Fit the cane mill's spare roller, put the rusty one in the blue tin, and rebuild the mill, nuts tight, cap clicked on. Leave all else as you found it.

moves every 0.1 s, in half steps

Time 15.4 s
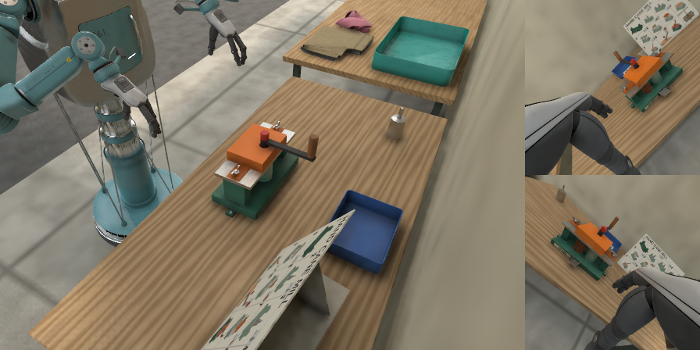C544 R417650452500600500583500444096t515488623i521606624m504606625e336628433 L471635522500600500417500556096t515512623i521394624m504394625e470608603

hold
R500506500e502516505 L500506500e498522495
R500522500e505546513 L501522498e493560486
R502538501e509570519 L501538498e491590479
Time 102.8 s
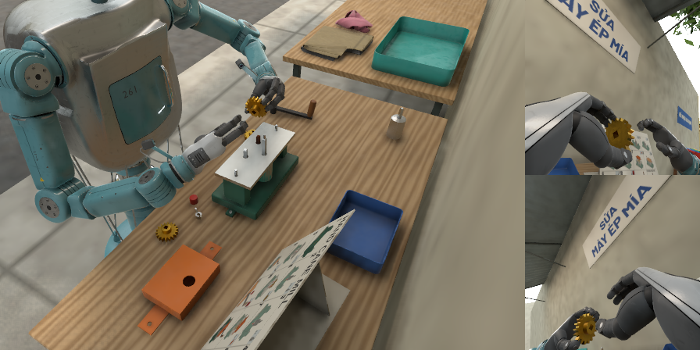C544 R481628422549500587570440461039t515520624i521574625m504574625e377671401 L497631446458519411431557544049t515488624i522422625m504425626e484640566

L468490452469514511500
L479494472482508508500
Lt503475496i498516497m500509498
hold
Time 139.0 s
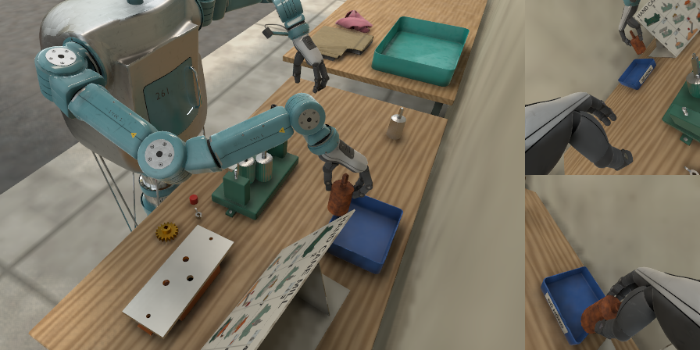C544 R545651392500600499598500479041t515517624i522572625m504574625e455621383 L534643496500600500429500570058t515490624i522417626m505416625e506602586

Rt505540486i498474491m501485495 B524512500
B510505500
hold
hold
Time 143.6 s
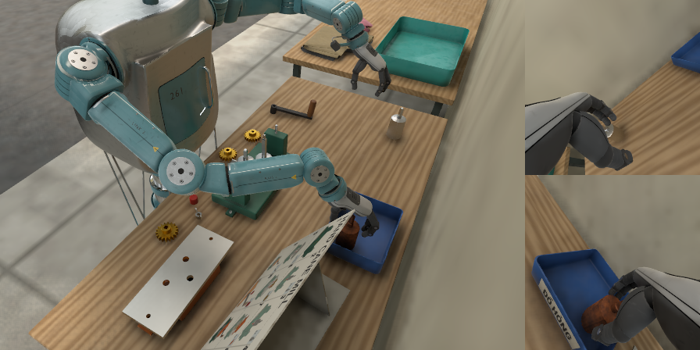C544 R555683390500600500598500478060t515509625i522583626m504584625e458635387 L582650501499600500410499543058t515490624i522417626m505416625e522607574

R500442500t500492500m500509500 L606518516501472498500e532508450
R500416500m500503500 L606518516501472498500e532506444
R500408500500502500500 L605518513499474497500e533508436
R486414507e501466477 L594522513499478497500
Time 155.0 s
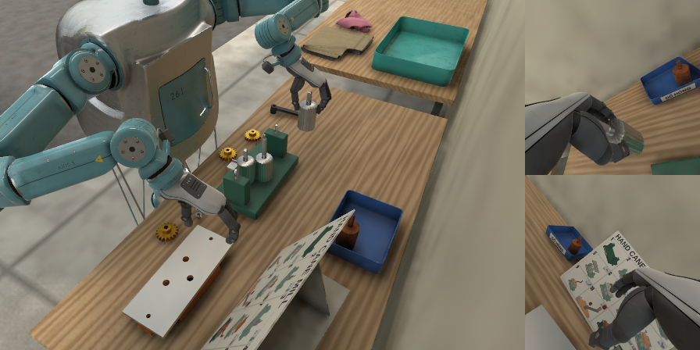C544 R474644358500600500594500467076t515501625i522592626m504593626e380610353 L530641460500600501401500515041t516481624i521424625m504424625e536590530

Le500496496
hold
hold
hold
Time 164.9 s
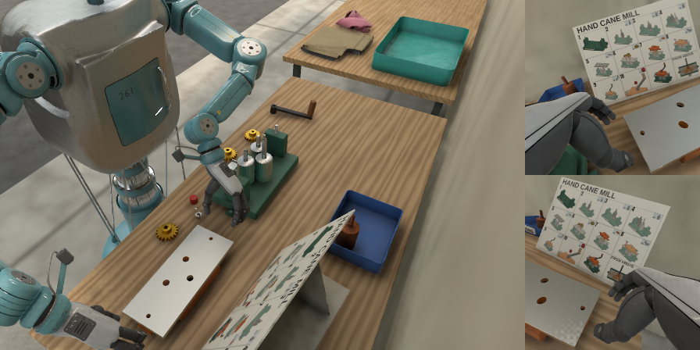C544 R433681325521591537583503445054t515513624i521581625m504582625e344618356 L474681397479591463410497544064t515493624i521413626m504413625e490623492

R504546510500498500500 L493546495499498502500t500495500i500504500m500505500
R504550510 L492548494i500504500
R505540509 L494538493t500496500m500501500
R505530509 L494530493498500499500t500486498i499508499m500504499
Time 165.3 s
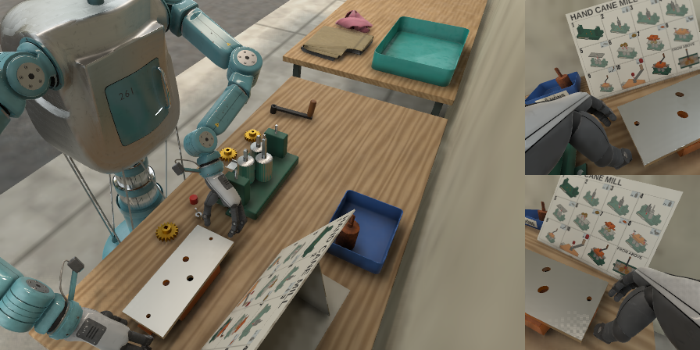C544 R434691328520591537584503446054t515513624i521581625m504582625e346624357 L473691396479590463410496543054t516487624i521418626m504418625e487628490

R505524509 L495524491t500497500i500502500m500501500
R506514511 L494512489t500503500
R506506511 L493506486
R507502514 L493502486e487510490
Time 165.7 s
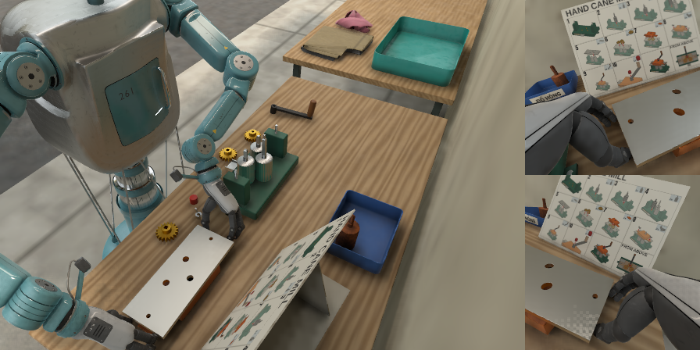C544 R436694330520591537584503446054t515513624i521581625m504582625e346626358 L471693393479590463410497543052t515486624i521420626m504419625e484631488

R509500515 L493500486i500499500e486514492
R506498511 L493498491
Lt501501501
Rt503499500
Ri502500500 L495498496t503501501
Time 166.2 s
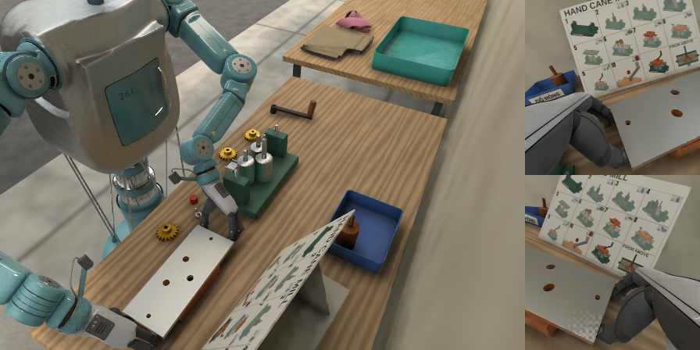C544 R436694331521591536584503445054t513513624i520581625m504582625e346625358 L471694392479591463409497542053t513487625i520419625m504419625e483633488

Rt504499500i503500500 L495496496t503501500
R503490508 L495488496t504501500i502499500
R503478508t505499500 L495476496e499502502
R506460507t505499501 L493458495e501502503
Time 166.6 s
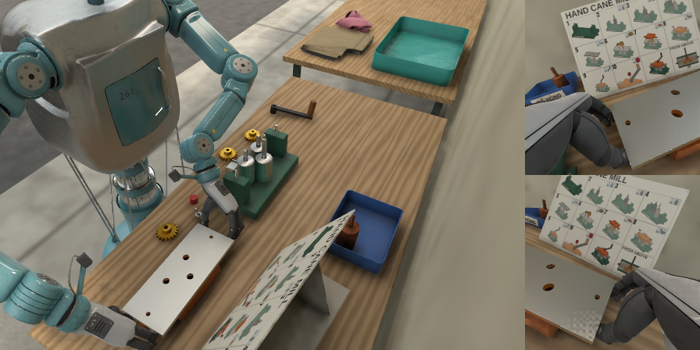C544 R436691331520591536583503445054t514513624i520581625m504582625e345624358 L471691392479591463409497542053t513487625i520419625m504419625e483633488

R506444507i503500500 L493444495t505501500i502499500
R504426506 L494424493
R504412506 L494408493t506501500i502499500
R503404508t505499500 L493402495t506502500
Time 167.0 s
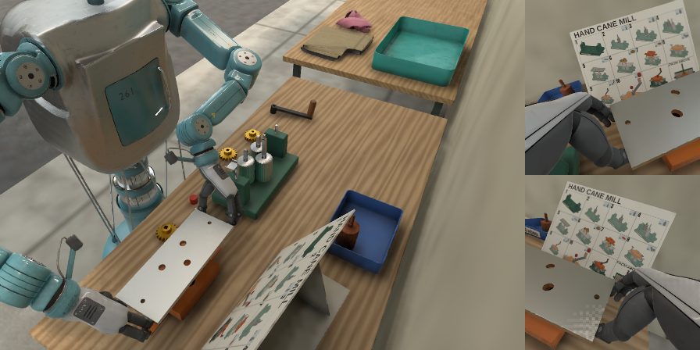C544 R436675330520591536583503445054t514513625i521581625m504582625e343615356 L471675392480591463409497542053t513487624i521419625m504419625e486629489

R505402509i502500501 L493400495i502499500e515448489
R506402511 L494400498t507502500e516444492
R508406516 L497402503i503499500e515448495
R518412536 L506412522e522456514
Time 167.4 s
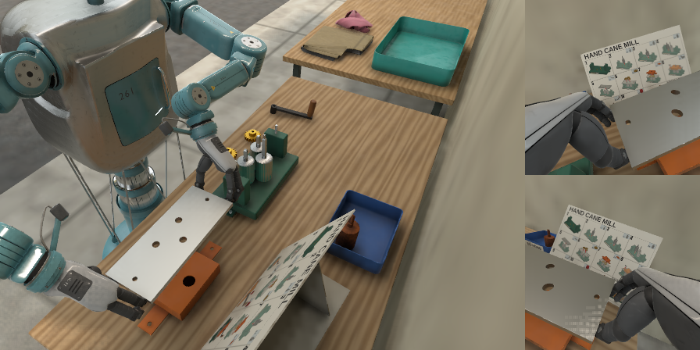C544 R437656332520591536583503445054t515512625i521582626m504582625e340605355 L472656394480591463409497542053t514487624i521419625m504419625e490618488

R529424560i502500500 L516424544t507502500
R541450584 L530448569i502498500
R549474601 L538470585
R552488608 L541486593e538494596
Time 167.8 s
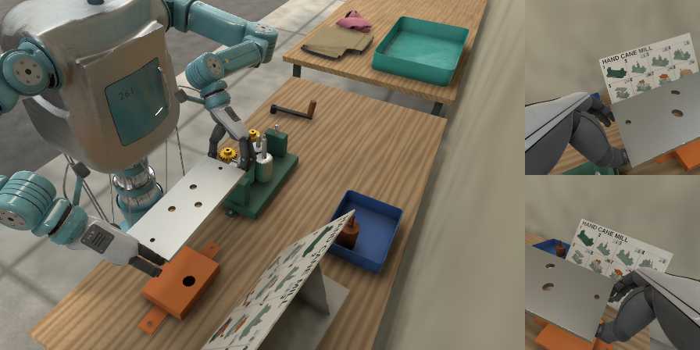C544 R445648348520591536583503445054t514512625i521582626m504582625e342606355 L480647410480590463409497542053t515487624i521419625m504419625e498614502

R554492609t505499500i502500499 L543492594e532490600
R554494609 L543494594t507502501
R553496611t506498500e567562495 L542496596i502498501
R553494611i502500500 L542496596
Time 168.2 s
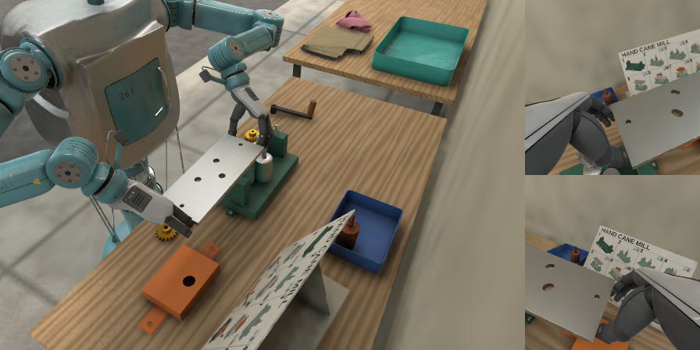C544 R454647367520591536583503445054t515512624i521581625m504582625e353619354 L489647429480590463409497542053t515487625i521418625m504419625e503614525

R551494610 L542494596
R551496610 L543494594
R553496611 L543496594i501499500e479480613
R553496611t506499500i502500501 L543496594t508502500e469476611
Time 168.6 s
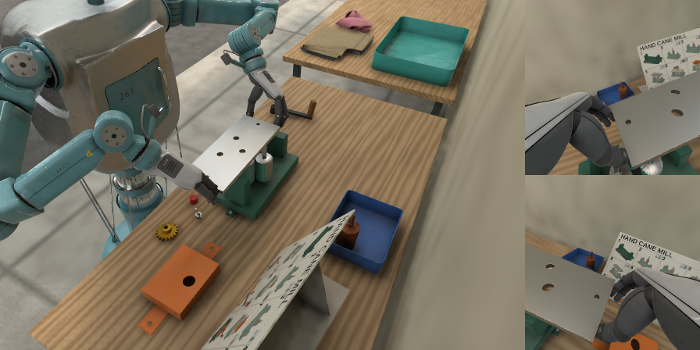C544 R466647391520591536583503445054t515512624i521581625m504582625e372630356 L501647453480591463409497542054t515488625i521418626m504419625e501612551

R551496610 L543494594e460478607
R550494610 L541494593i502499499e453480597
R547496604i502500500 L537496587e451478586
R540502586 L532502570
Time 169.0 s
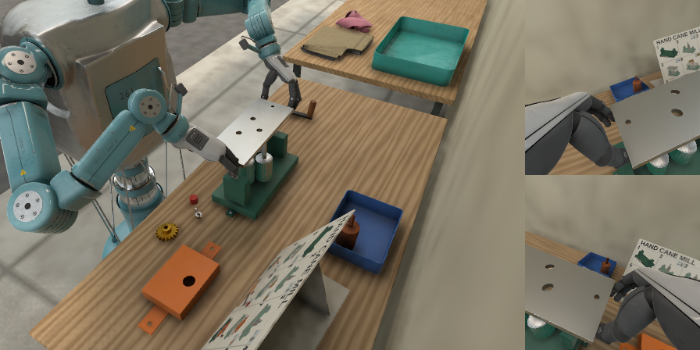C544 R475647409520591536583503445054t515512624i521581626m504582625e394637364 L510647471479591463409497542053t515488625i521419625m504419625e491607573

R531510567 L522508550t508502499i502499500
R519524543 L509522525
R509532525 L500532506
R503522514t507499500 L495524496
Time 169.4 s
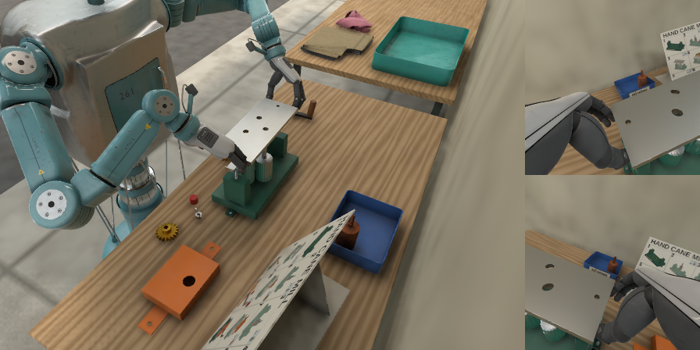C544 R479653417520591536583503445054t515512624i521581626m504582625e400641369 L514652480479591463410497542053t515488624i521419625m504419625e485607580

hold
L492496492t507502501i501498501
hold
R501498509
R501504509502498496500 L491502490498502499500
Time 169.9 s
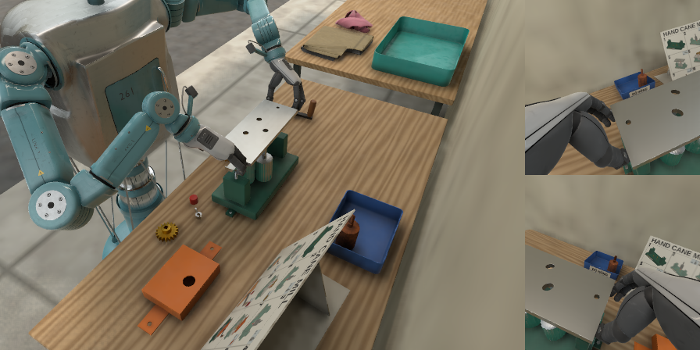C544 R479654418520591536583503445054t515512624i521581626m504582625e399641369 L514654480480591463410497542054t515488624i521419626m504419625e485607580

R499510508t506499501 L490510492
R499516508 L490514492498502499500
R501516509 L490514492i502499500
R503516508 L493514491
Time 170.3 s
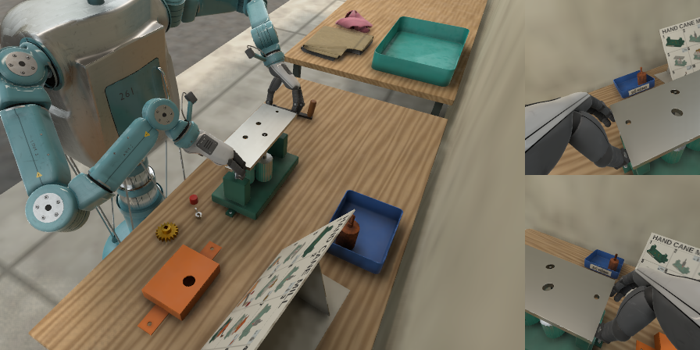C544 R479657418521591537584503445054t515512625i521581626m504582625e397643369 L514657480480591463410498543054t515488624i521419626m504419625e485608580

R503514508t506499500 L493514491
R502508510 Lt507501500
hold
hold
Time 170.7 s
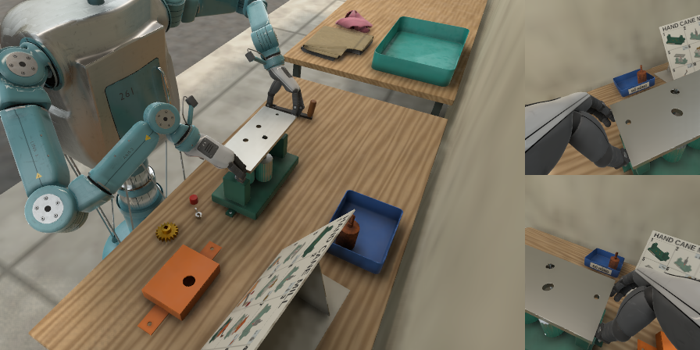C544 R479660418521591537584503445054t515512625i521581626m504582625e396644370 L514660480480591463410498543053t515488624i521419626m504419625e485609580

R501514509 L493512491
R501528509 L493528491
R502528510e492508503 L492528492
R502518510 L492516492i502498499
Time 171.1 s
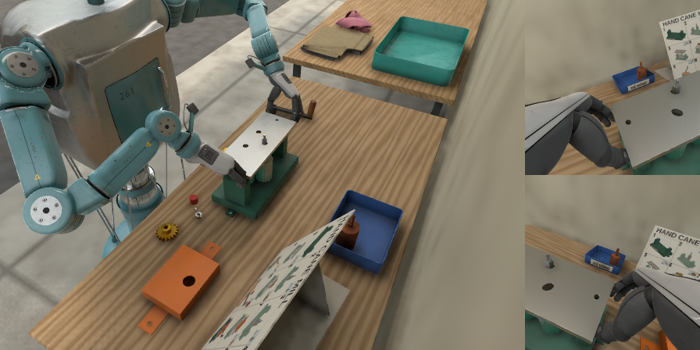C544 R479665418521591536584503445054t515512625i521581626m504582625e394646370 L514665480480591463410498543053t515488624i521419626m504419625e485610579

R502512510 L493512491
R501512507t506500499 L491512490
R503512508i502501499 L493512491
R502512510 L493512491
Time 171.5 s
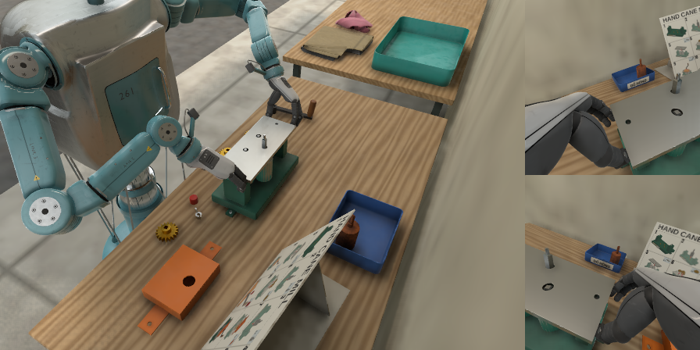C544 R479669418521591536584503445054t515512624i521581625m504582625e392647370 L514669480480591463410497543053t515487624i521419625m504419625e485612579

R502516510 L493516491i502499501
R501520509 L493520491
R501522507t505499501i501500501 L493520491
R503522508 L492518492
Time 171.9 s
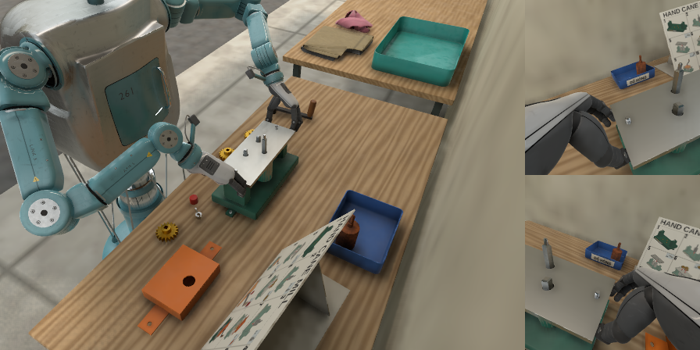C544 R479674418521591537584503445054t515513624i521581625m504582625e391649371 L514674480480591463410497543054t515488624i521419625m504419625e486613578

R502514510t505499501 L492512492
hold
L493498491i501499500
hold
R501500507t505497500i502503500m500502500 L494498493t506504501i501497500m500498500
R498500499t505496500 L498498499i501496500
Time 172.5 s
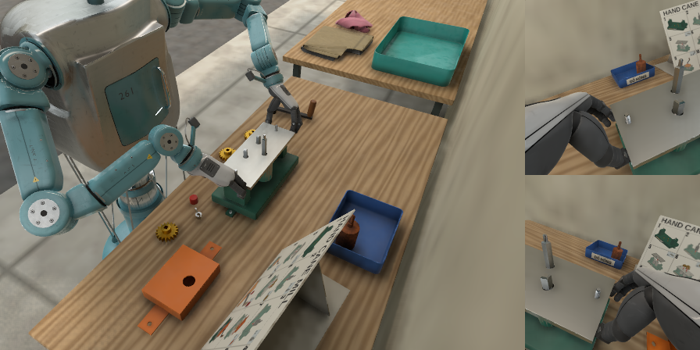C544 R479675418521591537584502445055t515512624i521582625m504582625e390649372 L514675480480591463410498543054t516488624i521418625m504419625e485614578

R493500491 L503498508m500498500
R489496485i501503500 L508494516t505503500i501497500
R488488482498498499500i500501500 L509488519501502498500t500502500i499500500
R492476488494486498500t497500500i499499500 L506476511502514494500t496493499i499506500m500503500
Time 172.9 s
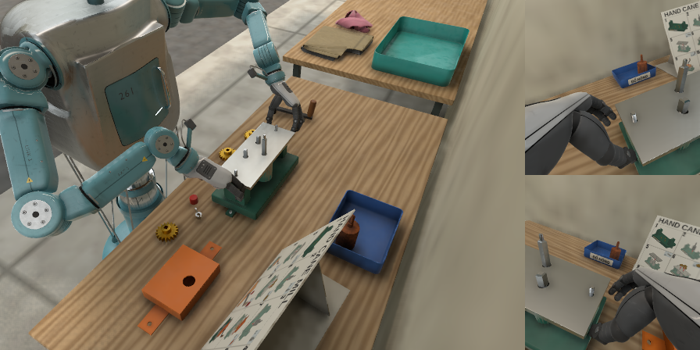C544 R477674415522590537584502446060t520509624i523585625m504583625e387648369 L516673483480591463410498544060t521492625i522415625m504417625e484612580

R498462495492472499500t496501500 L501464503503528493500t496482498i499513499m500506499
R497458497490464498500t496501500i499499500e504458469 L496460498502534490500t496499499i499500500m500499500
R494462498488462497500e500458470 L493462497502536490500i500495500
R489468495491464496500t499501500 L487468499502536490500
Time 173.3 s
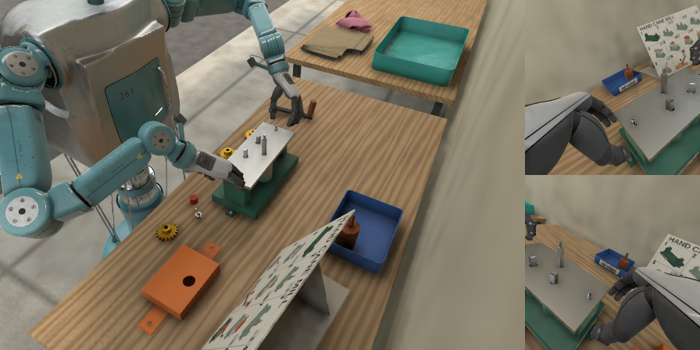C544 R476666414515593534595497468059t516510624i522584625m504583625e387640364 L515666483478593469423503564052t515486624i521419625m504418625e484609581

R483472493491464496500 L483472499502536490500i500498500
R478476491490464498500 L477478497505536489500
R472482488490464498500 L472482495505538489500
R469488487491464496500 L466488494502538490500
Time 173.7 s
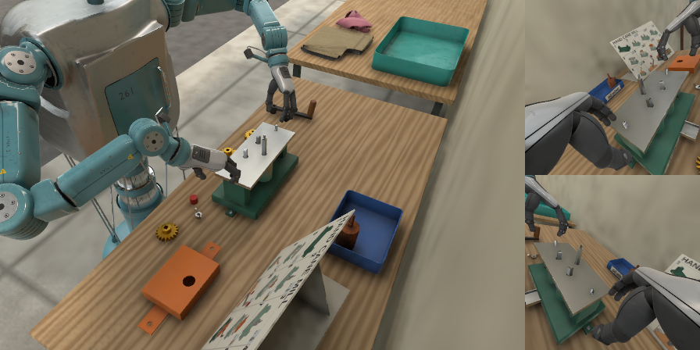C544 R471661412508595530600493495058t516510624i521583625m504583625e383633359 L510661483479595478444506582057t515489624i521417625m504417625e484607581

R463492485491464496500 L462492497502536490500
R460496486488464497500 L458494498502536490500
R459498485488464497500 L457496495502536490500e504494495
R459498485490464498500 L457498495504536491500
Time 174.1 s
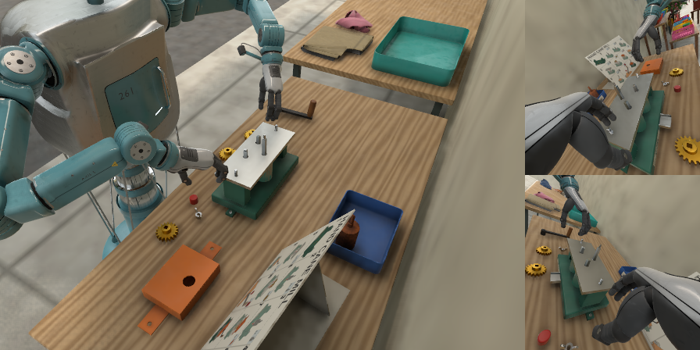C544 R462660408503597523597491523058t516510624i521583625m504583625e375627355 L501659482481597485468509594057t515489624i521417625m504417625e484606581

R459496483490464498500 L456498497504536491500
R459498483490462498500 L456498497502536490500
R459498485490462498500 L456498497502536490500
R460500486490464498500 L458500496504536491500
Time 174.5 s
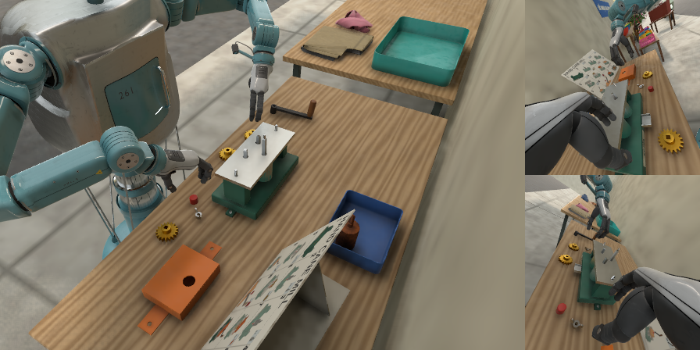C544 R453659405500599516587492549058t516510624i521584625m504583625e369622353 L492659482486599491496508600057t515489624i521417625m504417625e485607580

R462502486490464498500 L460502496505536489500
R464504487490464498500 L462504497504536491500
R466506488488464497500 L464506498502536490500
R469510487488464497500 L467510497502534490500
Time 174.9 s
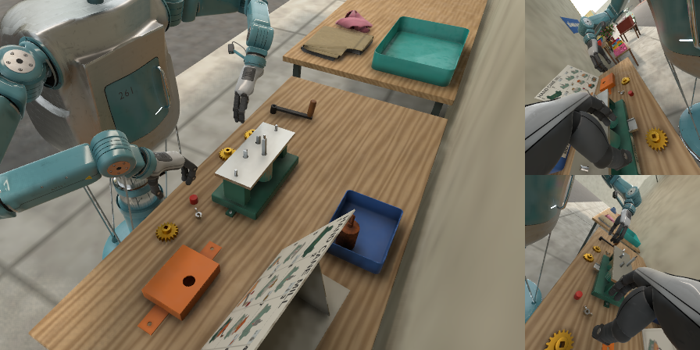C544 R445660402499600508570495571058t516510624i521584625m504583625e365620352 L484660481492600497523505597057t515489624i521417625m504417625e488608576

R472514490490464498500 L469514496504534491500
R472522490490466498500 L468522498504532491500e516504476
R470532488492470499500 L467532497501528492500
R469560487496482498500 L468558498500518496500
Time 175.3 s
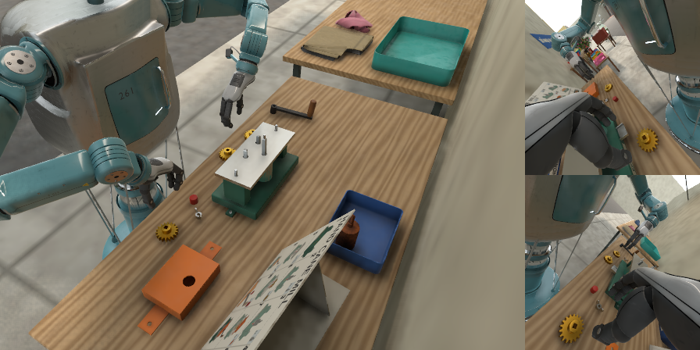C544 R439663399500600501552499585058t516510624i521584625m504583625e363620353 L478664481498600500544501590057t515489624i521417625m504417625e491610572

R472586488498494499500 L470586498501506498500
R483590493 L483590499
R494578498 L494574500
R497546501 L499544502
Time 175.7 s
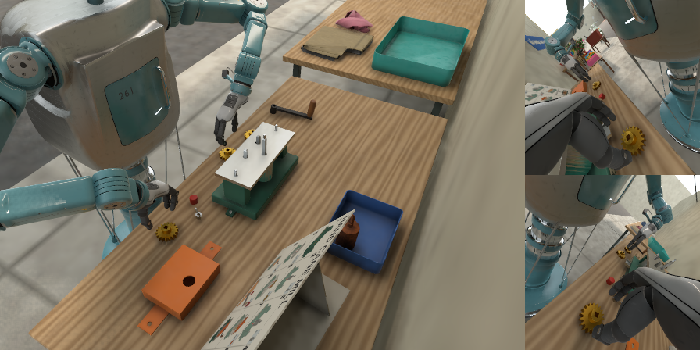C544 R435682397500600500548500588058t516510624i521584625m504583625e359624354 L473682481500600500548500588057t515489624i521417625m504417625e491617569

hold
R500500500
L500500500
hold
hold
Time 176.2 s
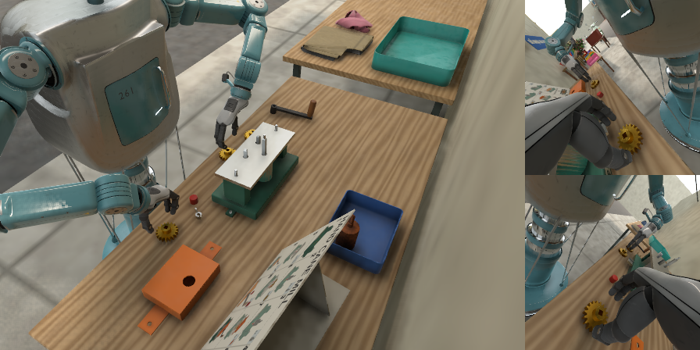C544 R435684397500600500548500588058t516510624i521584625m504583625e359625355 L473684481500600500548500588057t515489624i521417625m504417625e491618569

R503498499
L501500498
hold
hold
hold
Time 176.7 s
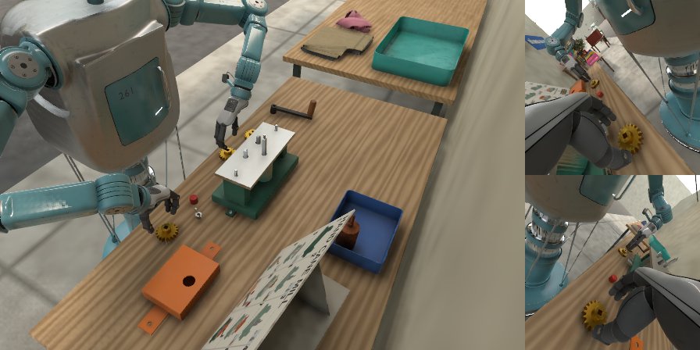C544 R435684397500600500548500588058t516510624i521584625m504583625e359625355 L473684480500600500548500588057t515489624i521417625m504417625e491618569

R504520506500502500500t500505500i500494500m500495500 L496520494t500493500i500506500m500505500
R507540509500504500500t500511500i500489500m500489500 L489538489500498500500t500489500i500511500m500511500
R506540507t500505500i500497500m500499500e510512502 L490540492t500494500i500503500m500502500
R501530503t501517497i499490498m500495499e504508502 L497530497t501483497i500510498m500505499
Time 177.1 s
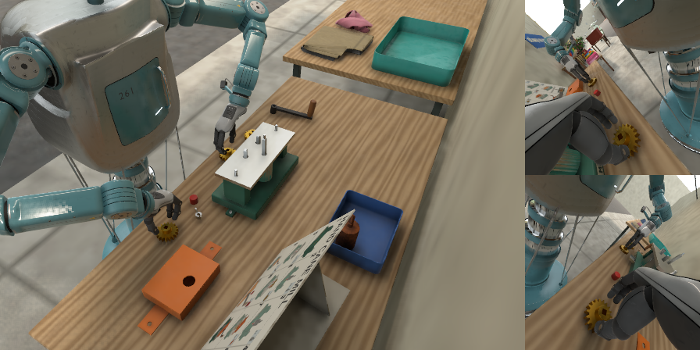C544 R436690399500600500549500587044t516518625i521576625m504576625e361628355 L472690479500600500547500588042t515481624i521424625m504424625e491622567

R500522500t500502500i500496500m500496500e503508503 L500522500t500499500i500504500m500504500
R500518500t499502500m500496500 L500518500t500495500i500505500m500504500
Rt499501500i500499500 Lt501484496i500513497m500508498
Rt501517496i499489498m500495499 Lt500501500i500501500m500501500
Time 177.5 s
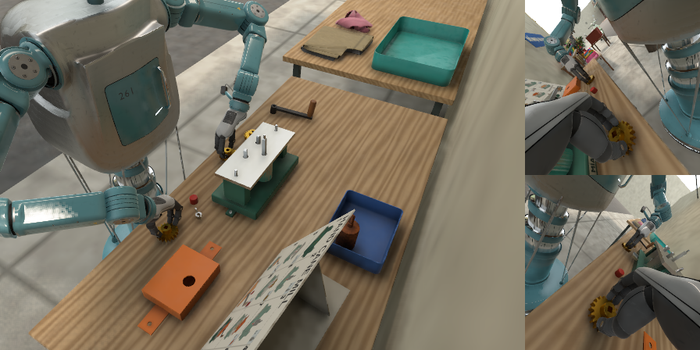C544 R436694399500600500549500587035t515522624i521572625m504573625e361629356 L472694479500600500547500588031t515475624i521430625m504427625e491623566

R500500500t500502500i500498500m500499500 L500500500t500507501i500495501
Rt500494501i500503501 Lt500511502i500493501
Rt499493502i500503501m500499501 Lt500501501i500501500m500502500
Rm500496501 Lt500496500i500504500m500504500
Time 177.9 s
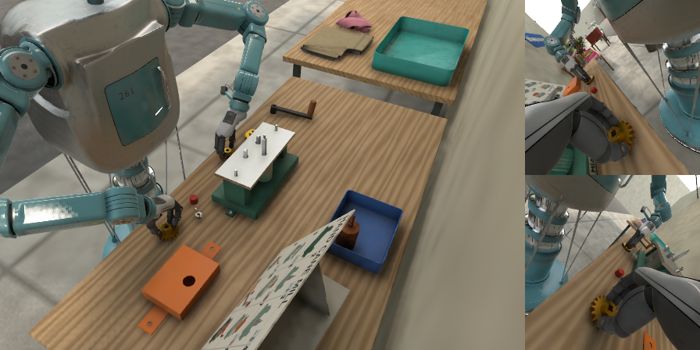C544 R436694399500600500549500587031t515525624i521570625m504572625e361629356 L472694479500600500547500588034t515478624i521428625m504428625e491623566

Rm500495500 Lt500494500m500504500
Rm500495500 Lt500495500i500504500m500504500
Rm500494500 Li500504500m500504500
Rm500495500 Lt500497500i500504500m500499500
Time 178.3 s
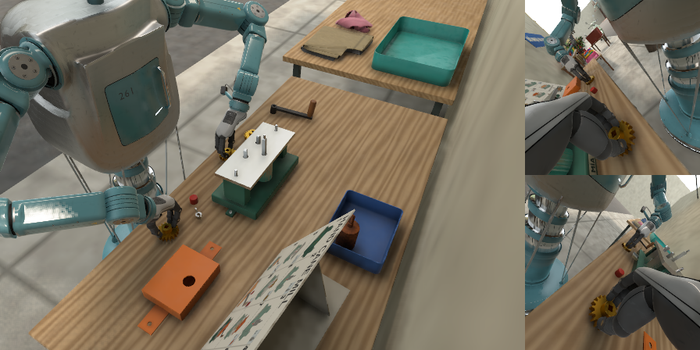C544 R436694399500600500549500587030t515523625i521570625m504567626e361629356 L472694479500600500547500588023t515472624i521434625m504433625e491623566

Rt501507499i500496499m500499499 Lt500496500i500504500
Rt501516496i500491498m500498498 Lt500497499i500502499m500502499
Rt502523493i500486496m500495497 Lt501489497i500507498m500506499
Rt501517495i500490498 Lt501481493i499512496m500508498
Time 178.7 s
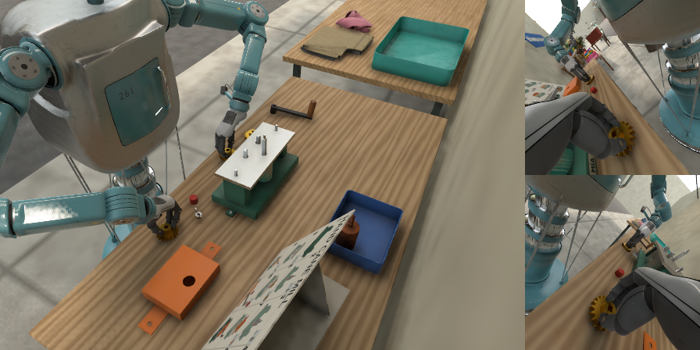C544 R436694399500600500549500587020t516530623i521565624m504564625e361629356 L472694479500600500547500588020t516470624i521436625m504433625e491623566

Ri500490497m500493497 Lt502479492i499514495m500507498
R500494500t501516495 L500494500t502479492i499514495m501508497
R500490500i499489497m500492498 L500486500t502480493
R502482501t501517495i499490497 L500476500
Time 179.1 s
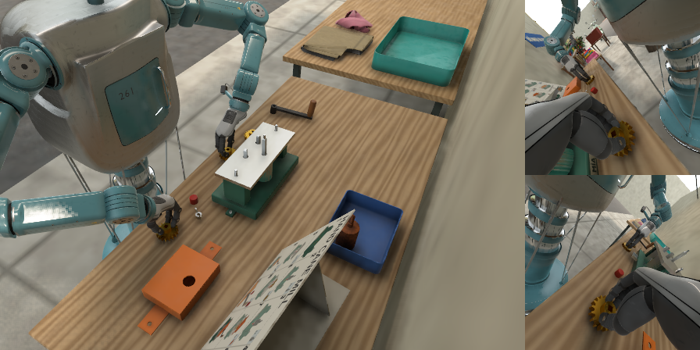C544 R436693399500600500549500587018t516530623i521564624m504564625e361629356 L472693479500600500547500588017t516468624i521437625m504435625e491623566

R500474500t501513496i499492498m500494498 L500468500
R500458500t501516495i499491497m501493497 L500448500e506474507
R500444500t501518494i499489497 L500428500e507462509
R500426500t501520493i500488496m501492497 L500408500
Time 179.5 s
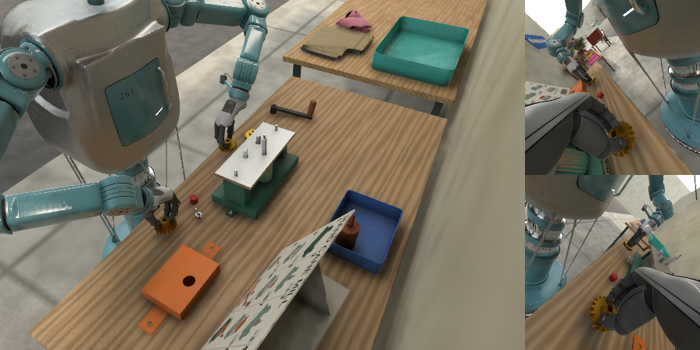C544 R436685399500600500549500587018t516530624i521564625m504563625e360626355 L472682479500600500547500588017t516468624i521437625m504435625e492617568

R500412500 L498394499
R503404503 L501388498
R512402507i499488496 L505388493
R532410516 L519396480
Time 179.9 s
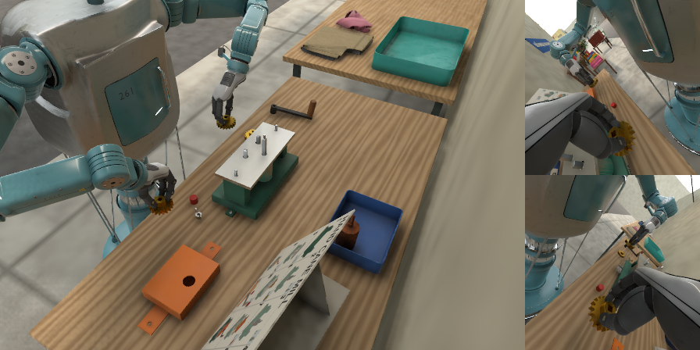C544 R437665399500600500549500587018t516530624i522563625m505564625e361619352 L472659478500600500547500588017t516468624i521437625m504435625e493609569

R552424526 L535408463
R572450536 L552432442499498502500
R583472541e604512511 L566456426499496502500e535484428
R588488543 L571478417500494500500e532490418
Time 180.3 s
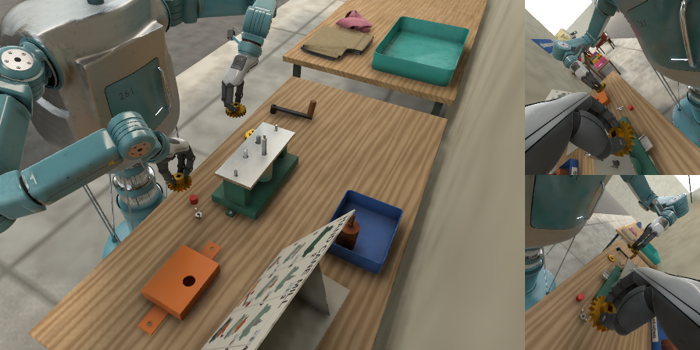C544 R451653406500600500549500587018t516530624i522563625m505564625e380622353 L483644467499600500546500589017t516468624i521437625m504435625e499604558

R586494543 L573492418e526498418
R576498541 L568498424499496497500e519502423
R562498532 L560502434e513504432
R535500519 L544512451498496499500e507506453
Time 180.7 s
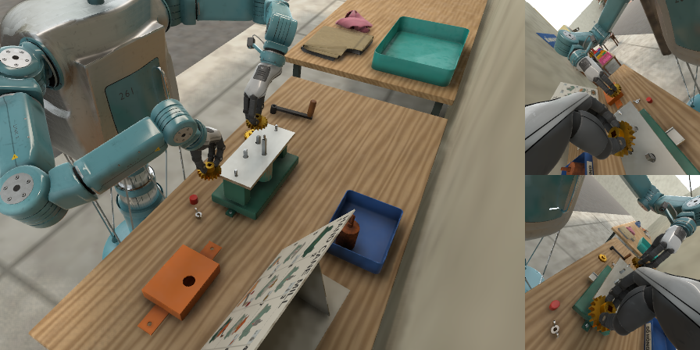C544 R466653414499600500549500587018t516530624i522563625m505564625e399623359 L496642452499600501544500590017t516468624i521437625m504435625e504604541

L528524470e503508473
L512518486
L503508497499500497500
R500498500
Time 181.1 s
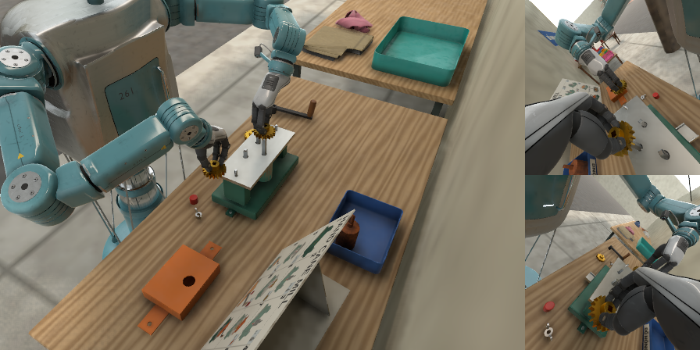C544 R469653415500600500549500587018t516530624i522563625m505564625e400623360 L501646446499600500543500590017t516468624i521437625m504435625e504605537

hold
hold
L500502500
L501506503
